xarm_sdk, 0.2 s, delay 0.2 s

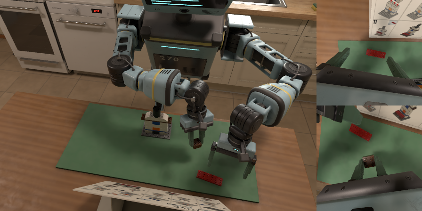R 552 115 116, 23 13 -97, 48 -88 0, 31. L 654 225 129, 25 -6 -97, -20 -98 0, 110. Base. Camera 1080 52 843, -68 -11 -72, -17 99 1
right.set_servo_cartesian([552.5, 115.4, 116.3, -179.9, -15.2, 28.8])
right.set_gripper_position(236)
left.set_servo_cartesian([654.1, 225.1, 128.6, 179.9, -15.1, -11.8])
left.set_gripper_position(850)
base.move(0.0, 0.0, 0.0)

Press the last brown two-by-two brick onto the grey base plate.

right.set_servo_cartesian([502.3, 45.8, 172.6, -179.8, -15.1, 21.6])
right.set_gripper_position(127)
left.set_servo_cartesian([654.1, 224.9, 128.5, 179.9, -15.1, -11.8])
base.move(-0.1, -0.1, 0.0)
